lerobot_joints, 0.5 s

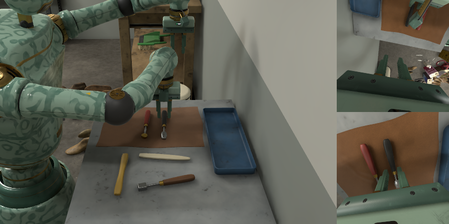R joints 98 6 -84 79 -137 115 123, 539 24 49, 0 0 -100, 100 2 0, 24. L joints 116 34 -80 80 -135 137 87, 587 207 218, 0 -1 -100, -100 -1 0, 27. Torso joints 200. Base. Camera 568 -981 704, -1 84 -54, 100 2 0
{"right_j1.pos": 97.6, "right_j2.pos": 5.5, "right_j3.pos": -83.5, "right_j4.pos": 78.8, "right_j5.pos": -136.6, "right_j6.pos": 115.1, "right_j7.pos": 123.5, "right_grip.pos": 22, "left_j1.pos": 116.0, "left_j2.pos": 33.9, "left_j3.pos": -79.6, "left_j4.pos": 79.9, "left_j5.pos": -134.9, "left_j6.pos": 136.8, "left_j7.pos": 86.9, "left_grip.pos": 25, "t1.pos": 200.4, "forward.pos": 0.0, "left.pos": 0.0, "turn_left.pos": 0.0}

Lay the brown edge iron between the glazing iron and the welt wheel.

{"right_j1.pos": 99.3, "right_j2.pos": 24.4, "right_j3.pos": -78.2, "right_j4.pos": 95.8, "right_j5.pos": -137.2, "right_j6.pos": 123.9, "right_j7.pos": 143.2, "right_grip.pos": 31, "left_j1.pos": 116.0, "left_j2.pos": 33.9, "left_j3.pos": -79.6, "left_j4.pos": 80.0, "left_j5.pos": -134.9, "left_j6.pos": 136.8, "left_j7.pos": 86.9, "left_grip.pos": 25, "t1.pos": 200.4, "forward.pos": 0.0, "left.pos": 0.1, "turn_left.pos": 0.0}
